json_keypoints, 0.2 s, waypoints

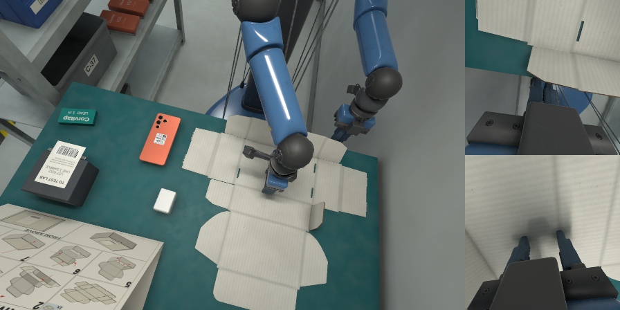R 532 58 15, 0 0 -100, 100 0 0, 50. L 348 246 34, 21 -1 -98, -2 -100 1, 7. Base. Camera 765 -68 687, -39 0 -92, -22 97 10
{"right": {"points": [531.8, 58.3, 134.9, 497.2, 58.0, 14.8, 566.8, 57.9, 14.9]}, "left": {"points": [323.0, 247.1, 151.7, 347.9, 232.5, 34.5, 348.4, 259.1, 34.3]}, "base": [0.0, 0.0, 0.000]}

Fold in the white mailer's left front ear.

{"right": {"points": [530.7, 57.4, 125.5, 495.4, 57.2, 5.7, 565.3, 57.0, 5.4]}, "left": {"points": [372.3, 249.3, 170.2, 391.8, 234.8, 51.9, 392.2, 263.1, 51.9]}}
